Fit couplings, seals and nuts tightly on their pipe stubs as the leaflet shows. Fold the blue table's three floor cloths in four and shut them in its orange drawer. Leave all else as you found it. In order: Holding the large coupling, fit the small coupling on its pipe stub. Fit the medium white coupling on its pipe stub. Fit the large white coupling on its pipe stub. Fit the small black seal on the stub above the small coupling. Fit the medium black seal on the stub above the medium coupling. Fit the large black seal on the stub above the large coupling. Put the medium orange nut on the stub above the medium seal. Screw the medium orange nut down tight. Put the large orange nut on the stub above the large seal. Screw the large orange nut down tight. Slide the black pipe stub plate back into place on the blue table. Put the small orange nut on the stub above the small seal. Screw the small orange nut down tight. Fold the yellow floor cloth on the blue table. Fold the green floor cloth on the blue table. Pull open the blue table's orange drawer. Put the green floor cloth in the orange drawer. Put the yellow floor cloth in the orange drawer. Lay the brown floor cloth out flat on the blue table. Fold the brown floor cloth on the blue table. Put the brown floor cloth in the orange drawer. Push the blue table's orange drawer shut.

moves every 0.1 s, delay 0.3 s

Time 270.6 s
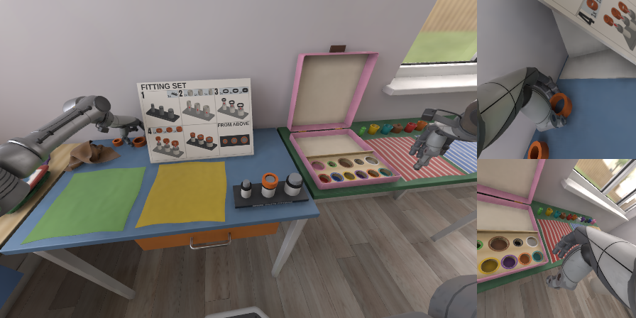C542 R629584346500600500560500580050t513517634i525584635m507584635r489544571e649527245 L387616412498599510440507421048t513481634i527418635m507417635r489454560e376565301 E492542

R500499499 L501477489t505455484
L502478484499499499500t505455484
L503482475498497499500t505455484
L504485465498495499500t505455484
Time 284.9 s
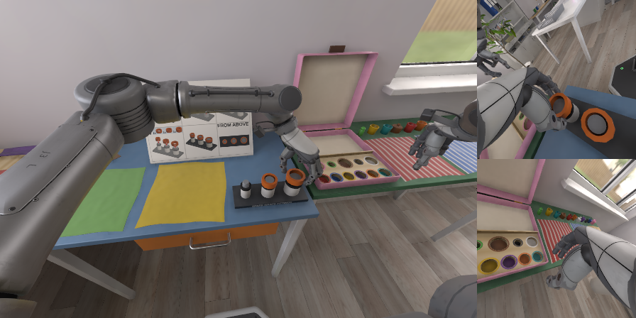C542 R629584346500600500560500580050t513517634i525584635m507584635r489544571e649527245 L543598343500600500415500553056t513485634i526413636m507413635r489456571e443536326 E492542

L499498498501465499500
L500499499501469499500e527432474
L500499501501473499500e543432467
L498498498500479499500
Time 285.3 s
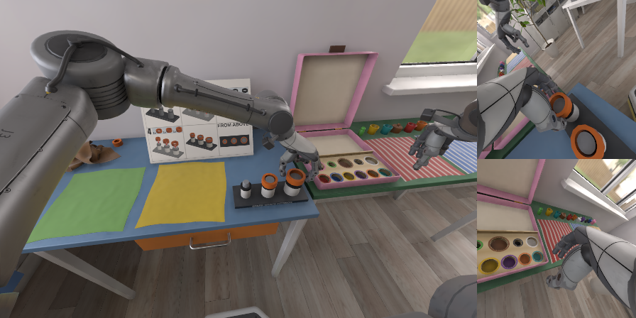C542 R629584346500600500560500580050t513517634i525584635m507584635r489544571e649527245 L544599343499600500400499508056t513485634i526413636m507413635r489456571e440521324 E492542

L498499496500484500500e504492495
L497501497500485500500e483517511
L498500500500484499500
L499499499500484499500
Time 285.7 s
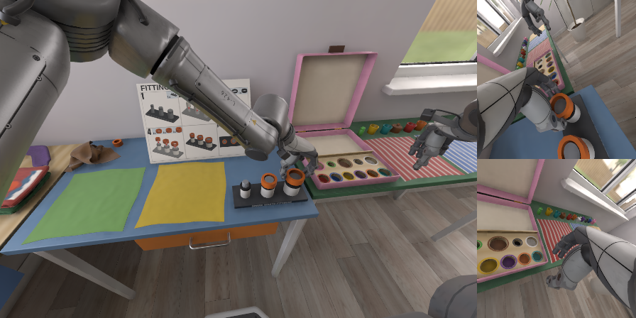C542 R629584346500600500560500580050t513517634i525584635m507584635r489544571e648527246 L543598343499600500404499473056t513486634i526413636m507414635r489456571e451497313 E492542

L500499499500484499500
L500499498500474500500
L500499499500459500500e514510504
L500499499501451500500
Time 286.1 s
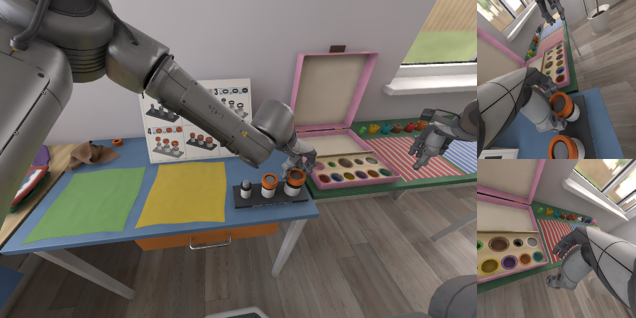C542 R629584346500600500560500580050t513517634i525584635m507584635r489544571e649527245 L543598343500600500412500452056t513485634i526413636m507413635r489456571e445504317 E492542

L501499499501449500500e541497494
L501499498501448501500
L500499499501448501500e554495486
L500500499500448501500e551504488
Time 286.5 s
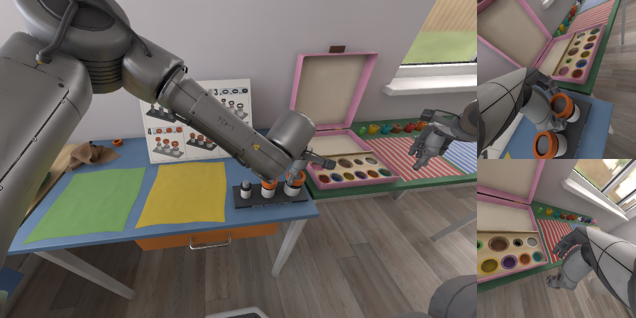C542 R629584346500600500560500580050t513517634i525584635m507584635r489544571e649527245 L543599343501600499454500411056t513485634i526413636m507413635r489456571e448508319 E492542

L500499499500450501500e540528499
L499500498500465502500e524533505
Lt500498500
L499500498500497501500
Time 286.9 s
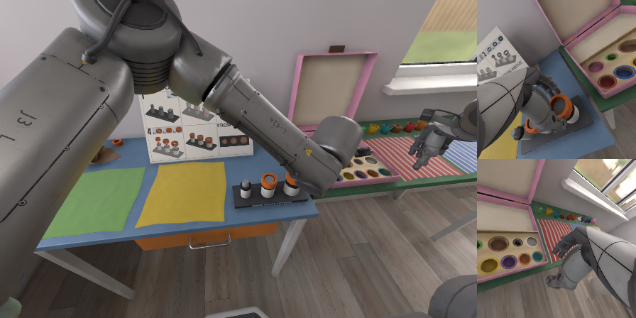C542 R629584346500600500560500580050t513517634i525584635m507584635r489544571e648527246 L544598344502600500526499404057t513486634i526413636m507413635r489456571e467507315 E492542

Lt500499500i500501500m500501500
Li500505500m500504500
Li500508500m500508500
Li500510500m500510500
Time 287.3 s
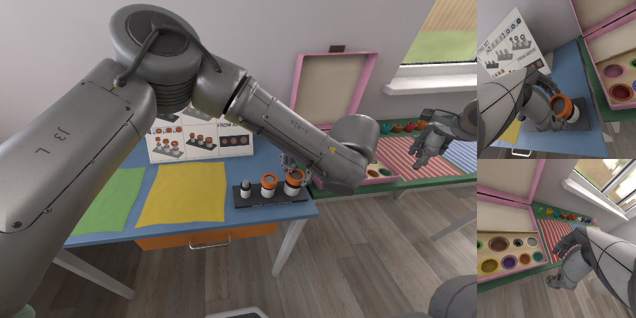C542 R629584346500600500560500580050t513517634i525584635m507584635r489544571e649527245 L544598343501600500547500412057t513486634i526413636m507414635r489456571e472515316 E492542

Lt500495500i499502500m500502500
Lt502476496i498509498m500508497r500500498
Lt504459490i498517496m499516494r500500497
Lt505453485i498523494m499522492r500500497
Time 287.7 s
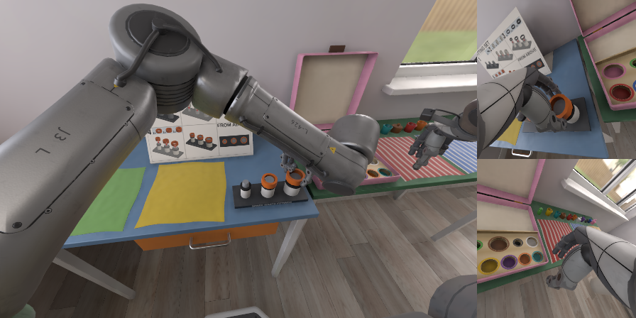C542 R629584346500600500560500580050t513517634i525584635m507584635r489544571e649527245 L544598344500600500547500412052t512487634i526419636m507418636r489456571e472515316 E492542

Lt505455485r500500497
Lt505453484i497525493m500525491r500500497
Lt505453484r500500497
Lt505453484r500499497
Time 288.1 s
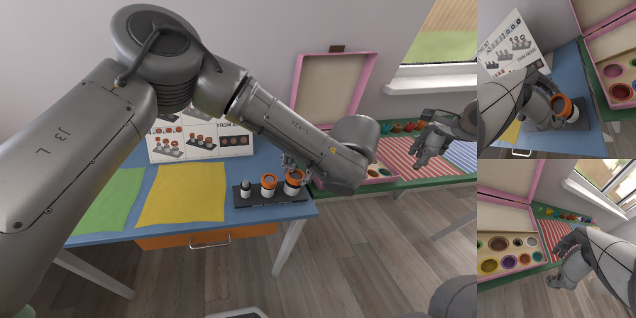C542 R629584346500600500560500580050t513517634i525584635m507584635r489544571e648527245 L544598343500600500547500412049t513483634i526419636m506418635r489456568e472515316 E492542

L499499499500501500500t505453483r500499497
L499500499500517500500t505453483r500499497
L499500499500537500500t505453483
L498500499500548500500t505453484r500499498
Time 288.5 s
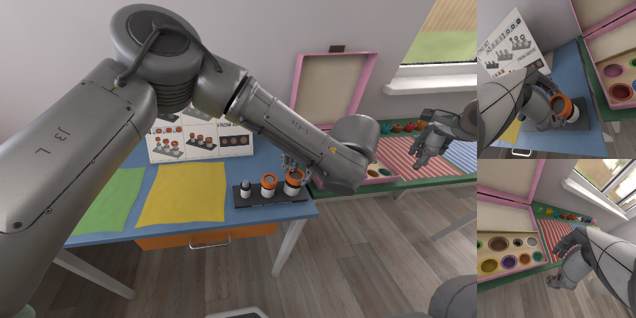C542 R629584346500600500560500580050t513517634i525584635m507584635r489544571e649527245 L544598343500600500547500412049t513483634i526419635m507418635r489456564e472515316 E492542

L498500499500551500500t505453484r500498499e454502511
L498500499500552499500t505453483
L498500499500552499500t505453483e454507508
L497500499500552499500t505453483
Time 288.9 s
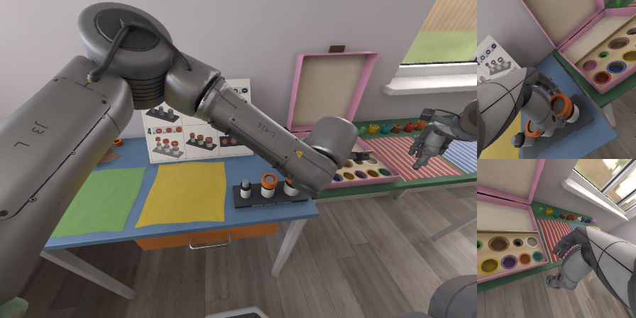C542 R629584346500600500560500580050t513517634i525584635m507584635r489544571e649527245 L544599343499600500497500400048t513483634i526419635m507418635r489455561e461514319 E492542

L497500499500552499500t505453483e470499501
L497500499500544499500t505453484
L497500499499533499500t505454484
L497501499499527500500t505454484i497526493e513473489
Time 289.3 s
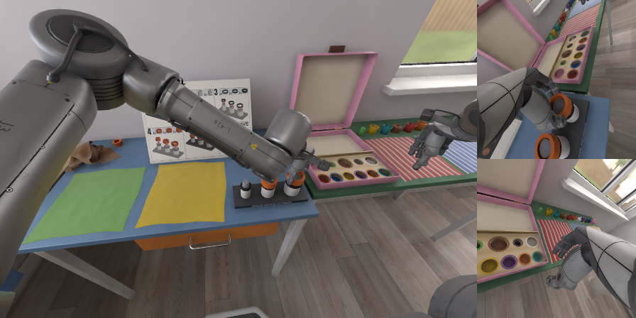C542 R629584346500600500560500580050t513517634i525584635m507584635r489544571e649527245 L544599343499600500430499429048t513482634i526419635m507417635r489453561e444516322 E492542

L497500500500525500500t505454484
L498500500501525499500t505454484e503505502
L498500500500527499500t505454484e482547518
L497500500499529500500t505453483i496525493e478571523
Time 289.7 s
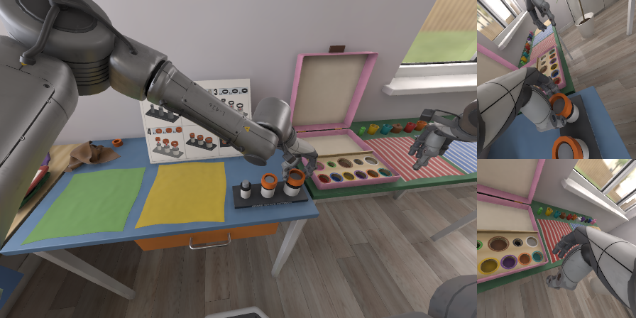C542 R629584346500600500560500580050t513517634i525584635m507584635r489544571e649527245 L544599343499600500404499471048t513482634i527418635m507417635r489453561e441509319 E492542

L498500500499531501500t505453484e490573518
L498500500500539501500t505454484
L497500499500542500500t505454484
L498500499499529499500t505454484
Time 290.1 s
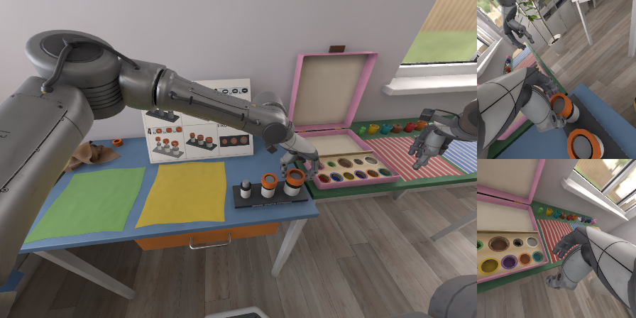C542 R629584346500600500560500580050t513517634i525584635m507584635r489544571e649527245 L544599343500600500400500510048t513482634i527418635m508417635r489453561e438521323 E492542

Lt505454484
Lt505454484
Lt505454484
Lt503466491i498518496m499518494
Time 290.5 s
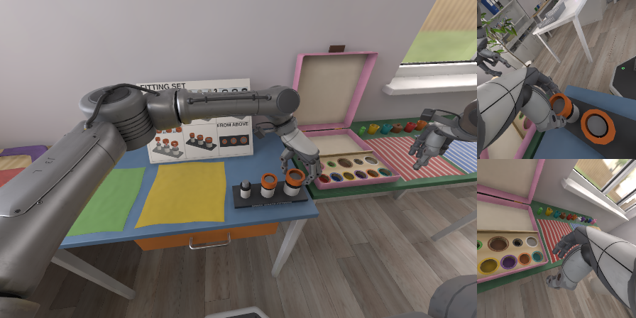C542 R629584346500600500560500580050t513517634i525584635m507584635r489544571e648527245 L543599343501600500415500553048t513482634i526418635m507417635r489453561e442541327 E492542

Lt501490499i499505499m500506499
Lt500501500i500499500m500500501
Lm500499500
hold
Lt500501500i499500500m500500499
Lt500503500i500497500m500498500
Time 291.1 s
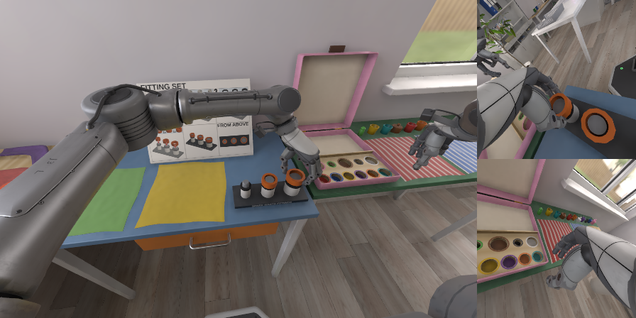C542 R629584346500600500560500580050t513517634i525584635m507584635r489544571e649527245 L543599343500600500415500553051t513484634i526417635m507416636r489453561e443541327 E492542

Lt499506500i500495500m500495500r500502503
Lt500502500i500495500r500503507
L499499499t500499500i500499500m500498500r500503507
L499499499500495500500t500497500i500502500m500502500r500501506
L499499499500477500500m500503500r500500504e486482499
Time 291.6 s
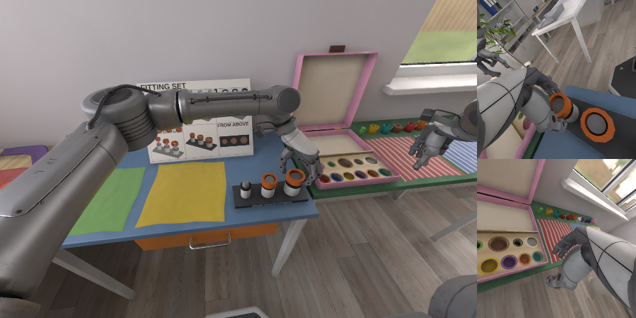C542 R629584346500600500560500580050t513517634i525584635m507584635r489544571e649527245 L543599343500600500415500553061t512489634i526412636m507411636r489455562e443541327 E492542

L499499500501461500500t500498500
L499498498501459500500e488449492
L499498498501464499500i499501500e501444488
L500498499500467499500
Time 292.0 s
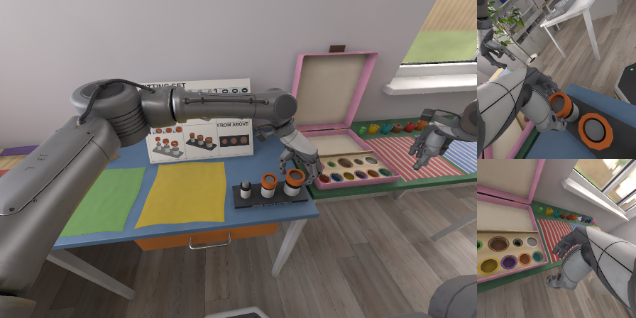C542 R629584346500600500560500580050t513517634i525584635m507584635r489544571e649527245 L543599343499600500406499534058t513486634i526413636m507412636r489457570e440538326 E492542

L499499497500467499500e500482495
L499499497500466499500r500500501e491516505
L499500499501465499500
L500500500501459499500
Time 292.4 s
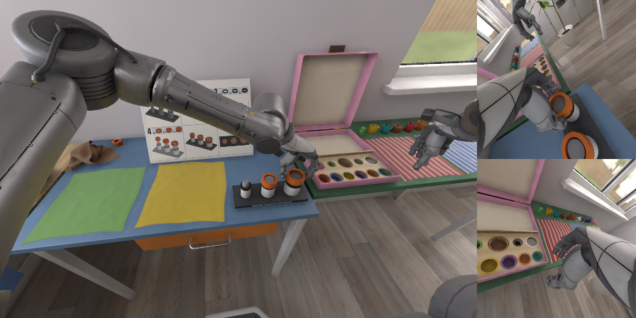C542 R629584346500600500560500580050t513517634i525584635m507584635r489544571e649527245 L543599343499600500402499482056t513485634i525413636m507413636r489456571e439516322 E492542

L501499498501453499500
L501498499501449500500e533503500
L501499499501448500500e544493496
L501499499501448501500e552488492
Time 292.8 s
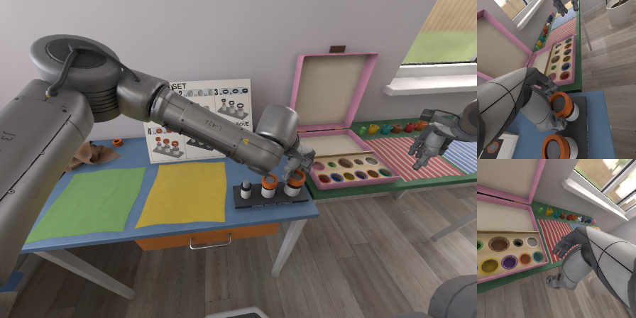C542 R629584346500600500560500580050t513517634i525584635m507584635r489544571e649527245 L543599343500600499426499433056t513485634i525413636m507413636r489456572e437523324 E492542

L500498499501448501500e553491490
L500498499501448501500
L500499499501450502500e550503488
L500499499501467502500
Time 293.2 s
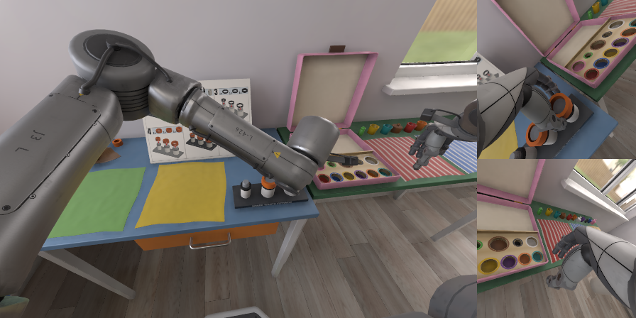C542 R629584346500600500560500580050t513517634i525584635m507584635r489544571e649527245 L544599343501600499491499400056t513486634i525413636m507413636r489456572e452521323 E492542

L500499498501486502500
hold
L499498499500500500500i500502500m500502500
L499499499i500505500m500505500
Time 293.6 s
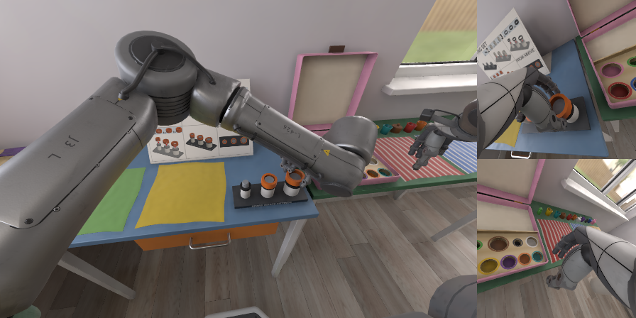C542 R629584346500600500560500580050t513517634i525584635m507584635r489544571e648527245 L543599344500600500546500411057t513486634i525413636m507413636r489456572e469521319 E492542

Li500508500m500508500
Lm500510500
Lt500493499i500503499m500503499
Lt502474496i499510498m499509497r500500497
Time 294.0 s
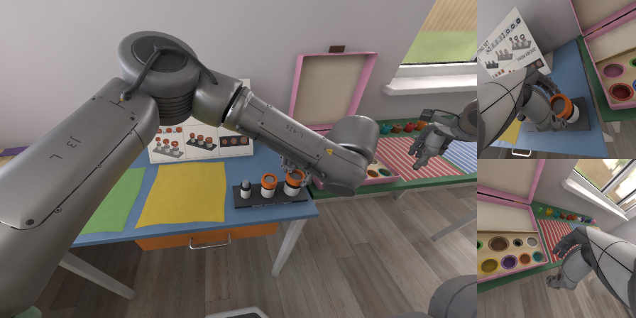C542 R629584346500600500560500580050t513517634i525584635m507584635r489544571e649527245 L544599343500600500547500412053t513486634i525417636m507416636r489456572e470521319 E492542

Lt504457488i498519495m499517493
Lt505453485i498523494m499522492r500500497
Lt505453484i498525493m499524491r500500497
Lt505453484r500500497
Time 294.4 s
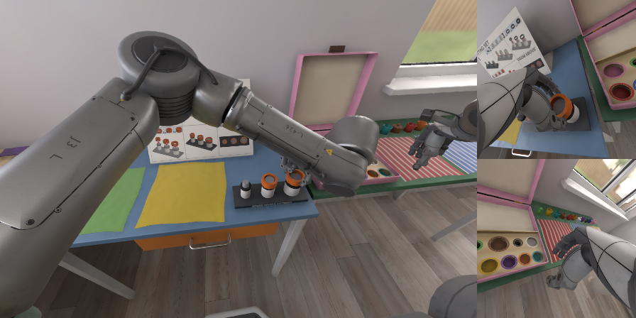C542 R629584346500600500560500580050t513517634i525584635m507584635r489544571e649527245 L544599343500600500547500412049t513484634i526418635m507418636r489456570e470521319 E492542

Lt505453484r500500497
Lt505453484r500499497
L500499499500502500500t505453484r500499497
L500499499500519500500t505453484r500499497
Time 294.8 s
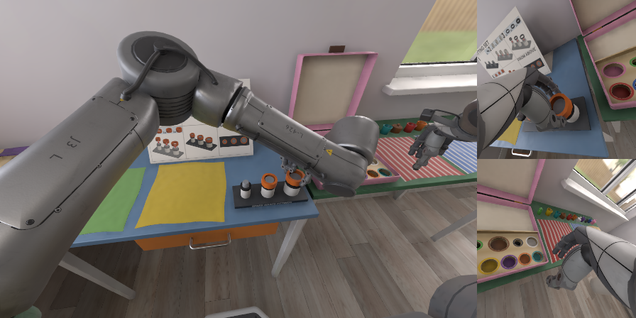C542 R629584346500600500560500580050t513517634i525584635m507584635r489544571e649527245 L544599343500600500547500412048t513483634i526419635m506419635r489456566e470521319 E492542

L499500499501538500500t505453484r500499497
L499500499501549500500t505453484e457499510
L499500499500552500500t505453484r500499499e454501509
L498500499500552499500t505453484r500499499
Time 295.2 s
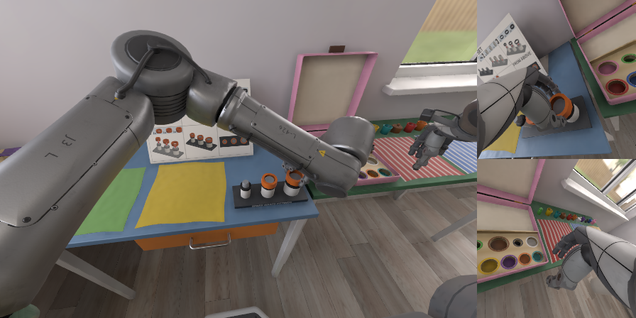C542 R629584346500600500560500580050t513517634i525584635m507584635r489544571e648527245 L544599343500600499530500405048t513483634i526419635m506419635r489455562e468521319 E492542

L498500498500552499500t505453484e454506506
L498500498500552499500t505453484
L498500498499551499500t504453484e471496499
L497500498499545499500t504453484
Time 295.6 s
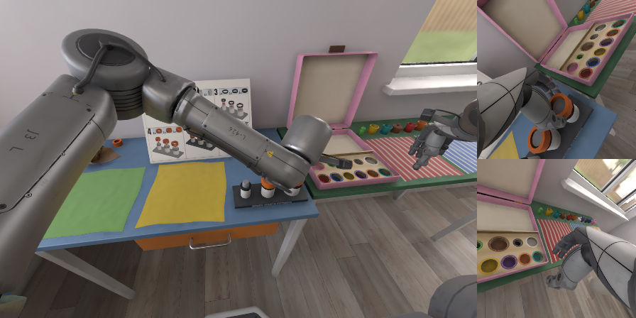C542 R629584346500600500560500580050t513517634i525584635m507584635r489544571e649527245 L544599343499600500458500409048t513483634i526419635m506419635r489454560e449521323 E492542

L497500498500537499500t504454484i497526494e499480494
L497500499500533499500t504454484i497526493
L498500500500531500500t504454484e505497499
L498500500500531500500t504454484e494537511
